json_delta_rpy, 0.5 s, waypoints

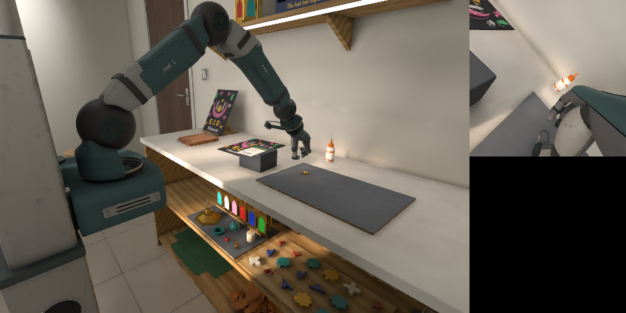R 711 -48 57, 1 -8 -100, 100 2 0, 10, tips 17 29 106, 18 65 108, 6 44 75. Base. Camera -72 -582 379, 61 73 -32, 76 -65 -2

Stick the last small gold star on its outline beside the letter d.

{"arm": {"position": {"x": -11.5, "y": -32.4, "z": -34.7}, "rotation": {"roll": -1.4, "pitch": 0.4, "yaw": -0.8}, "thumb": {"thumb_x": 0.0, "thumb_y": -0.1, "thumb_z": 0.0}, "index": {"index_x": -0.5, "index_y": 0.0, "index_z": 0.2}, "middle": {"middle_x": 0.0, "middle_y": 0.1, "middle_z": 0.3}}, "base": {"forward": 0.1, "left": 0.0, "turn_left": 0.0}}
